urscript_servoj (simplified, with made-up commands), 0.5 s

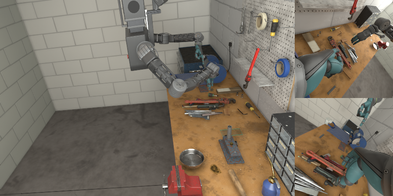R joints 35 43 -44 98 77 -68 -44, 512 -165 217, 2 -2 -100, 22 97 -1, 41, tips 15 19 124, 21 75 126, 4 75 125, -12 76 122. L joints 62 45 -63 89 110 -86 29, 467 134 360, -79 -33 -51, -60 54 59, 0, tips 25 -84 87, 27 -143 97, 5 -40 64, -10 -37 59. Torso joints 693. Camera -38 -1742 1061, 3 88 -48, 99 -9 -11
right: servoj([0.6102, 0.7573, -0.7626, 1.7062, 1.3514, -1.1881, -0.7761])
right: rq_move(146)
right: set_thumb([0.015, 0.019, 0.124])
right: set_index([0.021, 0.075, 0.126])
right: set_middle([0.004, 0.075, 0.125])
right: set_ring([-0.012, 0.076, 0.122])
left: servoj([1.0869, 0.7929, -1.0959, 1.5557, 1.9210, -1.5004, 0.5041])
left: rq_move(255)
left: set_thumb([0.025, -0.084, 0.087])
left: set_index([0.027, -0.143, 0.097])
left: set_middle([0.005, -0.040, 0.064])
left: set_ring([-0.010, -0.037, 0.059])
set_torso([0.693])

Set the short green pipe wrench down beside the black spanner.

halt
